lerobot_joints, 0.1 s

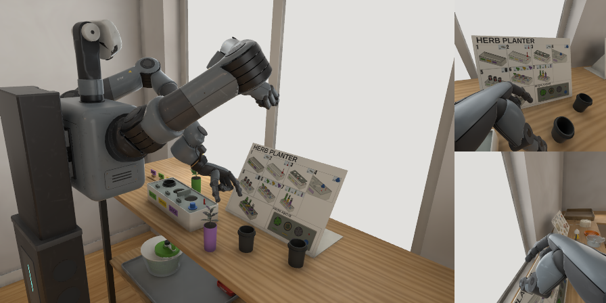R joints 128 82 -99 112 -110 93 -34, 572 -232 452, 70 9 -71, 14 -99 0, 18, tips 17 22 124, 26 70 125, 6 44 75, -13 40 66. L joints 116 21 -105 109 -134 39 -25, 391 -216 151, -14 -60 -78, -99 10 10, 52, tips 17 0 124, 28 -92 125, 6 -44 75, -13 -40 66. Torso joints 658. Camera -349 -885 616, 71 65 -29, 68 -73 3
{"right_j1.pos": 127.6, "right_j2.pos": 81.9, "right_j3.pos": -98.9, "right_j4.pos": 112.2, "right_j5.pos": -109.9, "right_j6.pos": 92.9, "right_j7.pos": -33.8, "right_grip.pos": 19, "right_thumb_x.pos": 16.9, "right_thumb_y.pos": 22.5, "right_thumb_z.pos": 123.6, "right_index_x.pos": 25.6, "right_index_y.pos": 70.2, "right_index_z.pos": 124.9, "right_middle_x.pos": 5.6, "right_middle_y.pos": 43.8, "right_middle_z.pos": 74.7, "right_ring_x.pos": -13.1, "right_ring_y.pos": 40.4, "right_ring_z.pos": 66.3, "left_j1.pos": 116.1, "left_j2.pos": 20.9, "left_j3.pos": -104.8, "left_j4.pos": 108.5, "left_j5.pos": -134.1, "left_j6.pos": 39.0, "left_j7.pos": -25.3, "left_grip.pos": 54, "left_thumb_x.pos": 17.0, "left_thumb_y.pos": 0.0, "left_thumb_z.pos": 123.8, "left_index_x.pos": 27.7, "left_index_y.pos": -92.2, "left_index_z.pos": 125.3, "left_middle_x.pos": 5.6, "left_middle_y.pos": -43.9, "left_middle_z.pos": 75.1, "left_ring_x.pos": -13.1, "left_ring_y.pos": -40.0, "left_ring_z.pos": 66.3, "t1.pos": 657.6}

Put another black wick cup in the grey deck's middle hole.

{"right_j1.pos": 127.7, "right_j2.pos": 81.8, "right_j3.pos": -98.9, "right_j4.pos": 112.1, "right_j5.pos": -109.8, "right_j6.pos": 93.0, "right_j7.pos": -33.9, "right_grip.pos": 19, "right_thumb_x.pos": 16.8, "right_thumb_y.pos": 22.6, "right_thumb_z.pos": 123.6, "right_index_x.pos": 25.7, "right_index_y.pos": 70.6, "right_index_z.pos": 124.9, "right_middle_x.pos": 5.6, "right_middle_y.pos": 43.8, "right_middle_z.pos": 74.4, "right_ring_x.pos": -13.2, "right_ring_y.pos": 40.4, "right_ring_z.pos": 66.4, "left_j1.pos": 112.3, "left_j2.pos": 14.6, "left_j3.pos": -105.4, "left_j4.pos": 99.9, "left_j5.pos": -138.4, "left_j6.pos": 32.9, "left_j7.pos": -28.3, "left_grip.pos": 54, "left_thumb_x.pos": 17.0, "left_thumb_y.pos": -0.1, "left_thumb_z.pos": 123.8, "left_index_x.pos": 27.5, "left_index_y.pos": -92.4, "left_index_z.pos": 125.3, "left_middle_x.pos": 5.6, "left_middle_y.pos": -43.9, "left_middle_z.pos": 75.2, "left_ring_x.pos": -13.2, "left_ring_y.pos": -40.0, "left_ring_z.pos": 66.4, "t1.pos": 656.6}
